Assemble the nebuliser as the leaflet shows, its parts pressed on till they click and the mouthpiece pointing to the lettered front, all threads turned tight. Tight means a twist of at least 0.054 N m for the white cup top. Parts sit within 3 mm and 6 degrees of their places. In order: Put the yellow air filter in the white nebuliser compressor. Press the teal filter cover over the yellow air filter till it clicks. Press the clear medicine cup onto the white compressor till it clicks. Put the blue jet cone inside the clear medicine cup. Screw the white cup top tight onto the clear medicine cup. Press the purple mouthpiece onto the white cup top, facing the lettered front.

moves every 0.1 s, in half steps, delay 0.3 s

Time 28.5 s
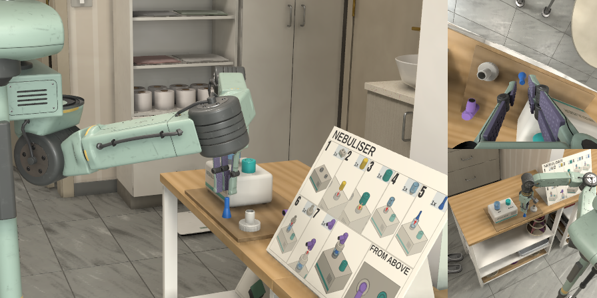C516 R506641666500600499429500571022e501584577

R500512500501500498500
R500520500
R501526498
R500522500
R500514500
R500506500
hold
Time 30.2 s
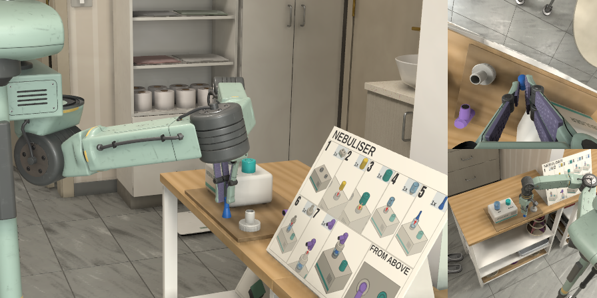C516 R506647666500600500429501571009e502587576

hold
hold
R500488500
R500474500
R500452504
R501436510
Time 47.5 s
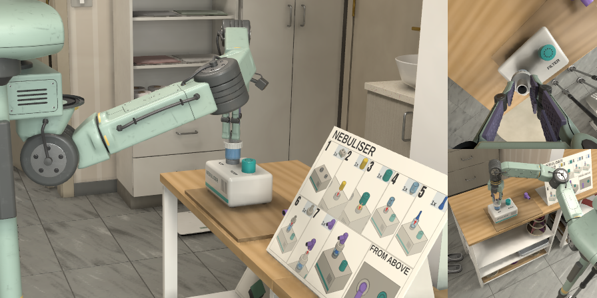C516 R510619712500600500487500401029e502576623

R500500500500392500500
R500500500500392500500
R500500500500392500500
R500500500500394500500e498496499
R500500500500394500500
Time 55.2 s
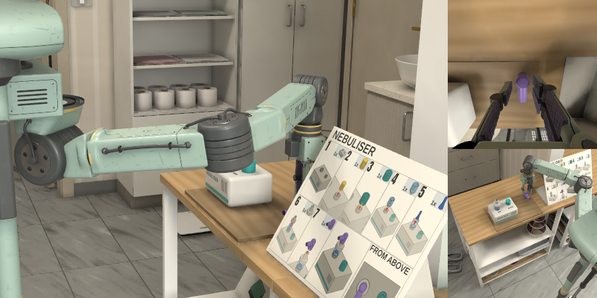C516 R550644658500600500536500407039e505593581

R500508500
R501518498499498497500
R501530498
R500536500
R500532500
R500522500
hold
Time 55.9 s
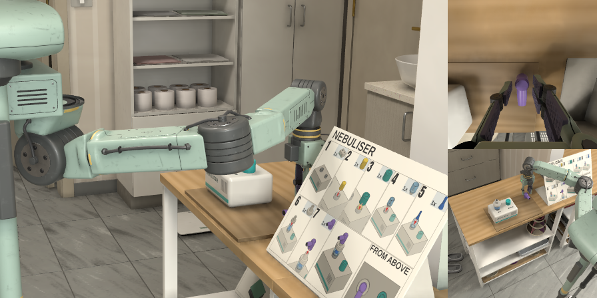C516 R550647658501600500537499407039e505594580

hold
R500500500500500500476
hold
hold
hold
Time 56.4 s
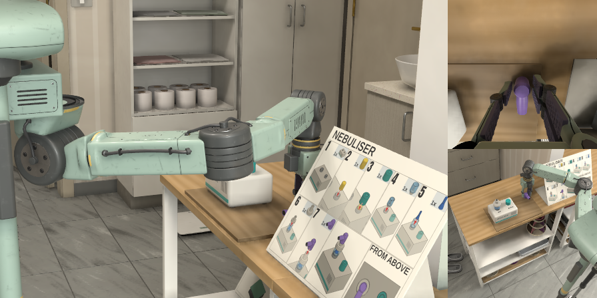C516 R550652658501600500537499407039e505597580

hold
hold
hold
hold
hold
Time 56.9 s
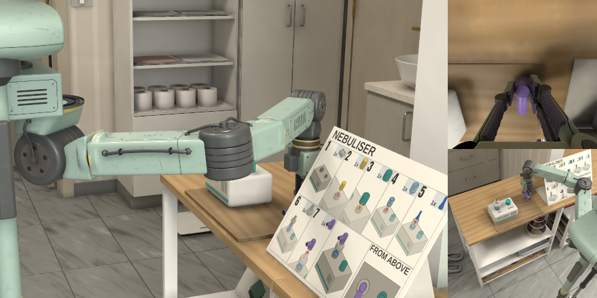C516 R550653658501600500537499407027e505597580

hold
R501488498
R500476500
R496456502
R492440509e499478509
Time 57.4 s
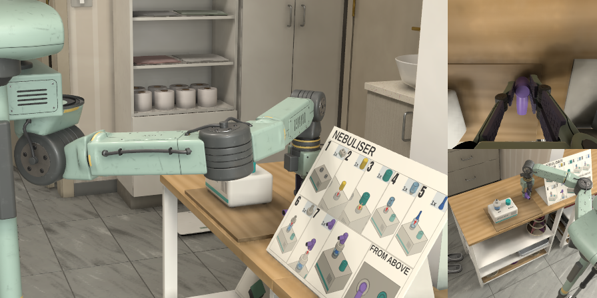C516 R550652658501600500537499407027e505597580

R481428528
R465424547
R454426561499500502500
R446428570
R445438572
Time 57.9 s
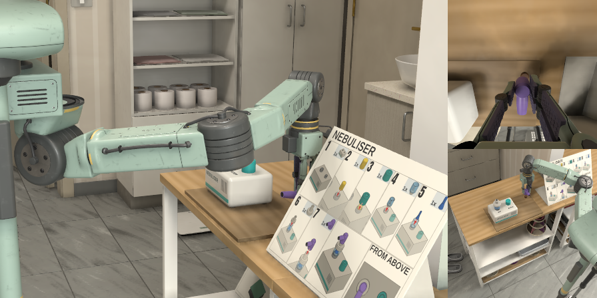C516 R547638662501600500537500407027e505589584

R442440577
R442446577
R440448580
R437454581
R439458582
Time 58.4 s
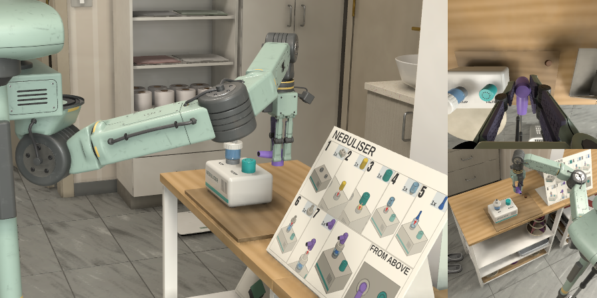C516 R533620681500600500537499407027e505579600

R441466579502498501500
R444474574
R454490561
R465502547
R478512529
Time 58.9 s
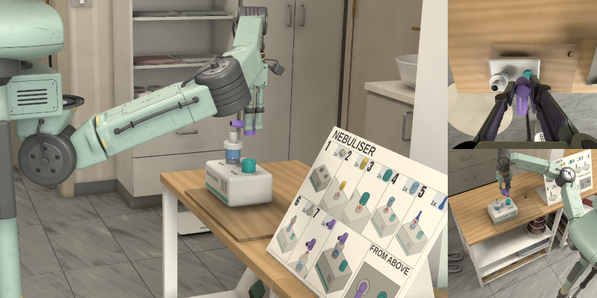C516 R516609703500600500538500407027e502572619

R490514513
R498510503
R500504500
R500502500
hold
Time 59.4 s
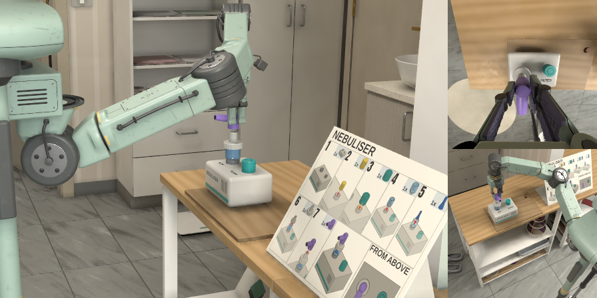C516 R509610712500600500538500407027e501573625

hold
R501504503
R502508504500498500500
R502512501
R500514500
R500514500
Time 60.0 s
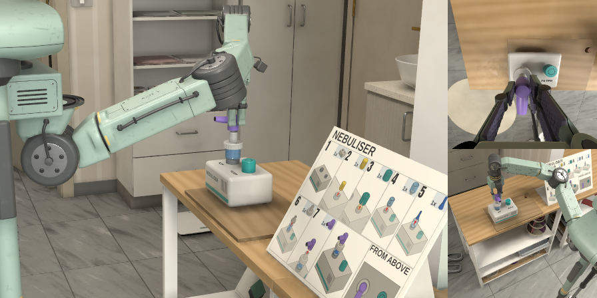C516 R510611712500600500538500407027e501573625

R499516502
R500520500
R500524500
R500524500
R501530503
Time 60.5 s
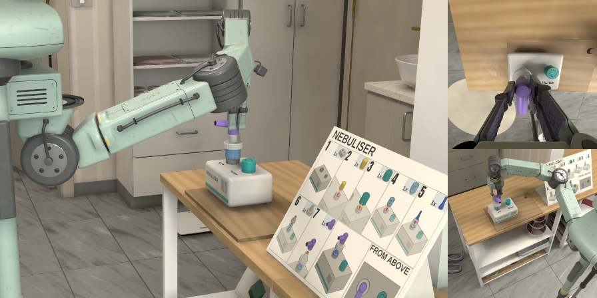C516 R510614712500600500538500408027e501575625

R501532503
R502526501
R502522501
R502516501
R502508501
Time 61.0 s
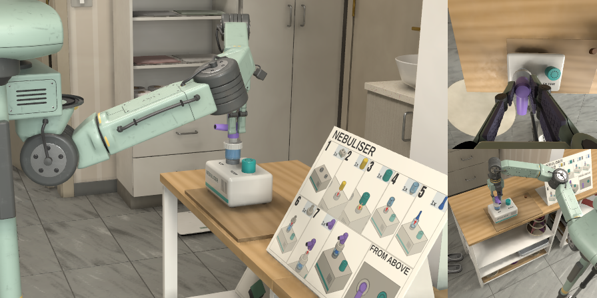C516 R510616712501600501539500408027e502575624

R499502502
R499498502
R500496500
hold
hold
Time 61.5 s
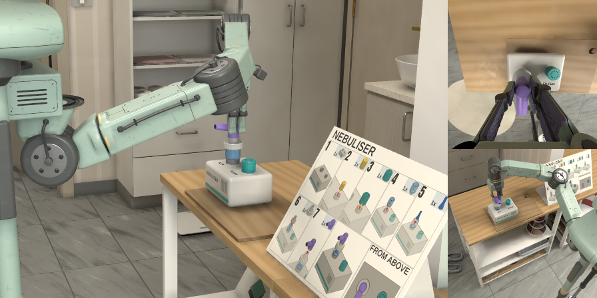C516 R510616712500600500539500408027e502575625

R500500500
hold
hold
hold
R500500500500500500511
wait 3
R500496500500500500509
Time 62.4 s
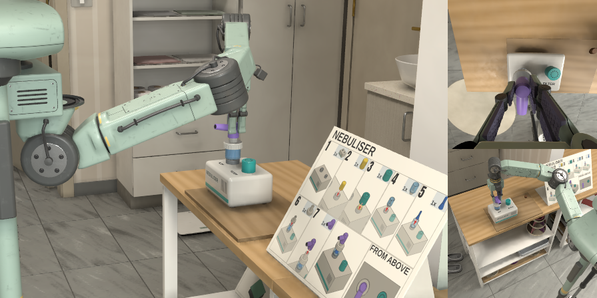C516 R510615712500600500539500408030e502575624

R500488500
R499476502
R499462502
R500450500
R500440500
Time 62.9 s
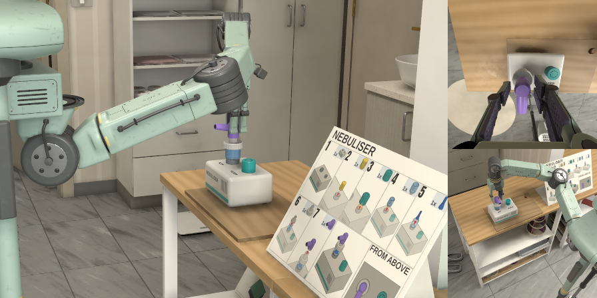C516 R510614712500600500538500408047e501574625

R500438500
R500448500
R500462500
R500476500
R500486500
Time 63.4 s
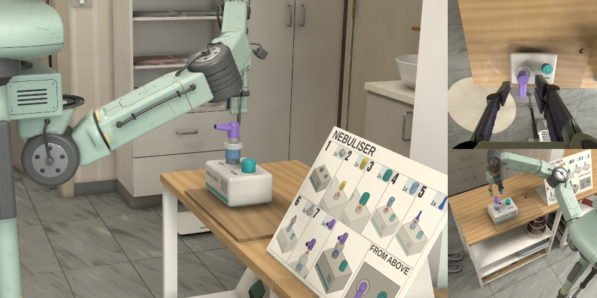C516 R510599712500600500538500408047e497567628

hold
hold
hold
hold
hold
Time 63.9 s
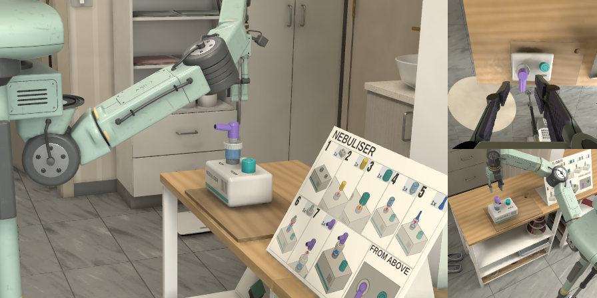C516 R510594712500600500539500408047e496565629

hold
hold
hold
hold
hold
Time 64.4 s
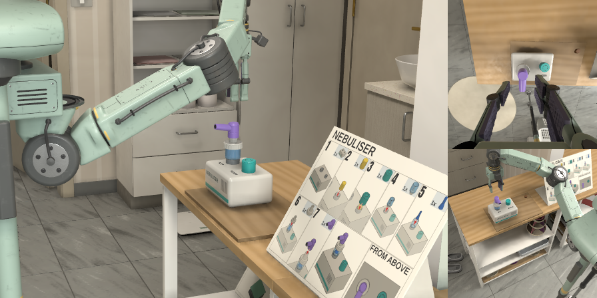C516 R510595712500600500539500408047e496565629

hold
hold
